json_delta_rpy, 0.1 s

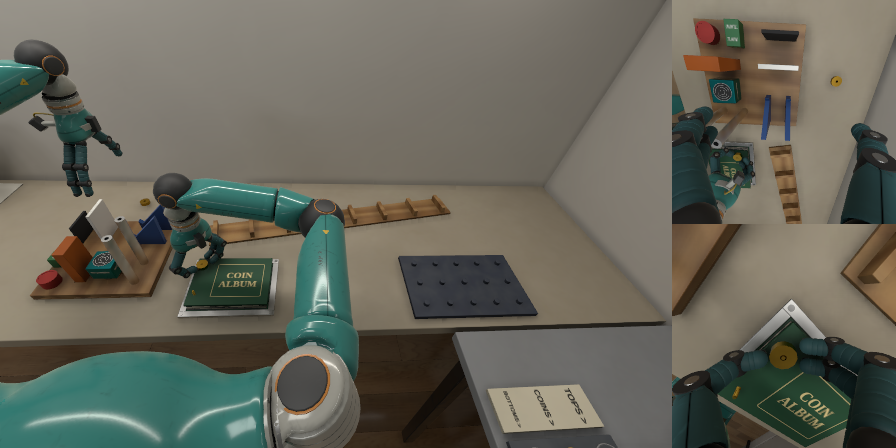R 467 38 34, 0 0 -100, 75 -66 0, 31, tips 0 -25 129, 12 23 130, -12 23 130. L 608 261 219, 0 0 -100, 100 0 0, 126, tips 0 83 140, 12 -82 142, -12 -82 142. Base. Camera -32 -229 651, 72 -9 -68, -6 -100 6

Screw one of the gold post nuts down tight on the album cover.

{"right": {"rotation": {"roll": 0.0, "pitch": 0.0, "yaw": 11.0}, "grip": 0.21, "index": {"index_x": 0.0, "index_y": -1.4, "index_z": 0.1}}}
